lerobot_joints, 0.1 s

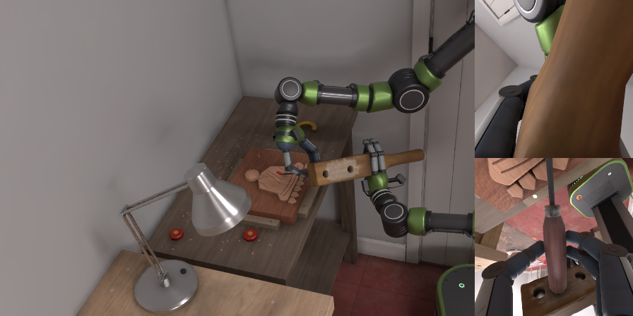R joints -7 40 65 49 -87 158, 644 -4 134, -41 38 -83, -67 -74 -1, 22, tips 0 -18 144, 12 21 146, -12 20 146. L joints -13 -5 89 99 -57 -111, 471 -57 181, 14 -71 69, 39 -60 -70, 0, tips 0 1 142, 12 -2 144, -12 -8 142. Torso joints 607. Base. Camera 519 1300 1275, 19 -76 -63, -98 -11 -16
{"right_j1.pos": -7.3, "right_j2.pos": 40.1, "right_j3.pos": 65.1, "right_j4.pos": 48.5, "right_j5.pos": -87.5, "right_j6.pos": 157.6, "right_grip.pos": 17, "right_thumb_x.pos": 0.0, "right_thumb_y.pos": -18.1, "right_thumb_z.pos": 143.9, "right_index_x.pos": 11.5, "right_index_y.pos": 21.1, "right_index_z.pos": 146.0, "right_middle_x.pos": -11.5, "right_middle_y.pos": 20.4, "right_middle_z.pos": 146.3, "left_j1.pos": -13.2, "left_j2.pos": -5.4, "left_j3.pos": 89.3, "left_j4.pos": 99.1, "left_j5.pos": -56.8, "left_j6.pos": -111.2, "left_grip.pos": 0, "left_thumb_x.pos": 0.0, "left_thumb_y.pos": 0.7, "left_thumb_z.pos": 141.7, "left_index_x.pos": 11.5, "left_index_y.pos": -1.5, "left_index_z.pos": 143.8, "left_middle_x.pos": -11.5, "left_middle_y.pos": -7.9, "left_middle_z.pos": 142.2, "t1.pos": 606.9, "forward.pos": 0.0, "left.pos": 0.0, "turn_left.pos": 0.0}

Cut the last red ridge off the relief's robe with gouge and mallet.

{"right_j1.pos": -7.3, "right_j2.pos": 40.1, "right_j3.pos": 65.2, "right_j4.pos": 48.6, "right_j5.pos": -87.6, "right_j6.pos": 157.7, "right_grip.pos": 5, "right_thumb_x.pos": 0.0, "right_thumb_y.pos": 6.1, "right_thumb_z.pos": 132.8, "right_index_x.pos": 11.5, "right_index_y.pos": 0.4, "right_index_z.pos": 138.1, "right_middle_x.pos": -11.5, "right_middle_y.pos": 0.5, "right_middle_z.pos": 138.5, "left_j1.pos": -12.6, "left_j2.pos": -9.3, "left_j3.pos": 95.1, "left_j4.pos": 101.4, "left_j5.pos": -51.7, "left_j6.pos": -118.4, "left_grip.pos": 0, "left_thumb_x.pos": 0.0, "left_thumb_y.pos": -17.4, "left_thumb_z.pos": 129.5, "left_index_x.pos": 11.5, "left_index_y.pos": 13.9, "left_index_z.pos": 136.3, "left_middle_x.pos": -11.5, "left_middle_y.pos": -1.9, "left_middle_z.pos": 139.8, "t1.pos": 606.9, "forward.pos": -0.1, "left.pos": 0.0, "turn_left.pos": -0.1}
